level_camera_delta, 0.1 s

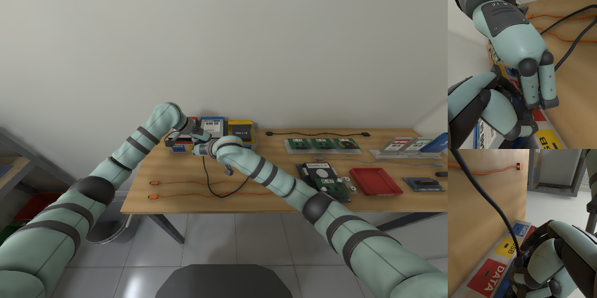R -80 449 403, -1 67 74, -100 0 -1, 6, tips 14 26 90, 15 53 91, 5 36 62. L -80 454 428, -1 97 24, -100 -1 0, 11, tips 15 -22 91, 15 -54 92, 5 -38 53. Base. Head 0 40. Camera 1349, 0 74 67, 100 0 0

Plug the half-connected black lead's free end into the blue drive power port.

R501504504500500500501t500500501i500500500m500500499 L500500500500500500489t501489495i502512494m500500500
